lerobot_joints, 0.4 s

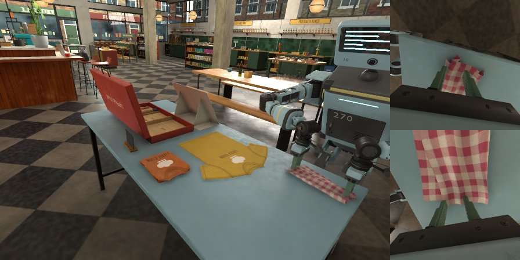R joints 107 27 -91 100 77 -85 -17, 492 -92 21, 1 0 -100, 100 1 1, 39. L joints 113 33 -97 100 -99 80 -22, 508 143 24, 1 0 -100, 100 1 1, 39. Torso joints 360. Base. Camera 1462 234 588, -59 -69 -41, -77 64 4
{"right_j1.pos": 107.1, "right_j2.pos": 27.1, "right_j3.pos": -90.6, "right_j4.pos": 99.9, "right_j5.pos": 76.6, "right_j6.pos": -85.1, "right_j7.pos": -17.2, "right_grip.pos": 35, "left_j1.pos": 112.7, "left_j2.pos": 33.3, "left_j3.pos": -96.8, "left_j4.pos": 99.6, "left_j5.pos": -98.6, "left_j6.pos": 80.2, "left_j7.pos": -22.0, "left_grip.pos": 36, "t1.pos": 360.3, "forward.pos": 0.0, "left.pos": 0.0, "turn_left.pos": 0.0}

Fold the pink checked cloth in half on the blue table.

{"right_j1.pos": 106.9, "right_j2.pos": 27.1, "right_j3.pos": -90.7, "right_j4.pos": 99.8, "right_j5.pos": 76.4, "right_j6.pos": -85.0, "right_j7.pos": -17.3, "right_grip.pos": 35, "left_j1.pos": 112.5, "left_j2.pos": 33.3, "left_j3.pos": -96.9, "left_j4.pos": 99.5, "left_j5.pos": -98.8, "left_j6.pos": 80.0, "left_j7.pos": -22.1, "left_grip.pos": 36, "t1.pos": 360.3, "forward.pos": 0.0, "left.pos": 0.0, "turn_left.pos": 0.0}
